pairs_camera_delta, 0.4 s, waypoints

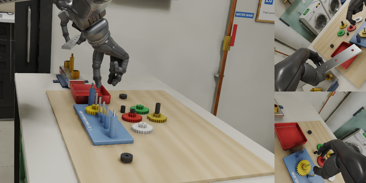R -87 -27 937, -12 94 31, 64 -17 75, 36, tips 15 21 124, 24 73 126, 6 72 125, -10 40 62, -22 40 56. L -214 -176 1152, -10 96 28, -99 -10 -4, 23, tips 15 -28 124, 24 -65 126, 6 -66 125, -10 -43 56, -22 -42 51. Base. Camera 355, 10 -96 -28

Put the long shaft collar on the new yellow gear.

R: position x=+137 y=+14 z=+23 rotation rx=-1.8 ry=+0.0 rz=-0.7 thumb thumb_x=+0 thumb_y=-1 thumb_z=+0 index index_x=+0 index_y=+1 index_z=+0 middle middle_x=+0 middle_y=+0 middle_z=+0 ring ring_x=+0 ring_y=+0 ring_z=+4 little little_x=+0 little_y=+0 little_z=+3 | L: position x=+1 y=+0 z=+0 rotation rx=-0.1 ry=+0.0 rz=+0.0 grip=-14 thumb thumb_x=+2 thumb_y=-20 thumb_z=-6 index index_x=-2 index_y=+12 index_z=-4 middle middle_x=+0 middle_y=+9 middle_z=-3 ring ring_x=+0 ring_y=+0 ring_z=+0 little little_x=+0 little_y=+0 little_z=+0 | base forward=+0 left=+0 turn_left=+0.0
